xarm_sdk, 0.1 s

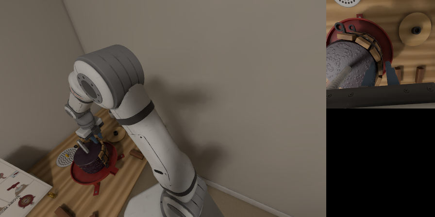R 484 250 199, 0 0 -100, 63 -78 0, 21. Base. Camera -3 112 765, 65 -34 -68, -46 -89 0
arm.set_servo_cartesian([484.4, 250.1, 198.5, 179.9, 0.2, 39.0])
arm.set_gripper_position(162)
base.move(0.0, 0.0, 0.0)

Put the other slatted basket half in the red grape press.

arm.set_servo_cartesian([485.4, 249.7, 206.3, 180.0, 0.2, 39.0])
